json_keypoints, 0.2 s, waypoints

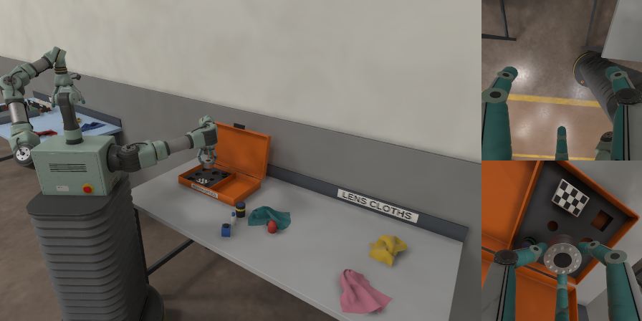R 517 -496 134, -1 0 -100, 59 81 0, 51, tips 0 -33 146, 30 18 146, -28 17 146. L 493 251 494, 0 0 -100, 0 -100 0, 142, tips 0 82 147, 71 -41 147, -71 -41 147. Base. Camera -1206 -702 966, 90 1 -43, 1 -100 1
{"right": {"points": [517.5, -495.8, 253.8, 495.7, -524.3, 133.9, 537.6, -466.9, 133.7], "thumb": [0.0, -32.9, 146.0], "index": [30.3, 18.1, 146.2], "middle": [-27.7, 16.7, 145.8]}, "left": {"points": [493.8, 250.9, 614.1, 493.5, 170.0, 494.1, 493.4, 332.1, 494.2], "thumb": [0.0, 82.0, 146.6], "index": [71.1, -41.1, 146.5], "middle": [-71.1, -41.0, 146.5]}, "base": [0.0, 0.0, 0.000]}

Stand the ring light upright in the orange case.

{"right": {"points": [601.1, -469.9, 238.8, 584.6, -492.4, 118.7, 618.1, -446.7, 118.9], "thumb": [0.0, -15.6, 140.2], "index": [6.5, 4.9, 136.2], "middle": [-6.8, 5.7, 136.8]}, "left": {"points": [492.2, 251.5, 613.8, 492.2, 170.4, 493.8, 492.1, 332.5, 493.7]}, "base": [0.3, 0.1, 0.000]}
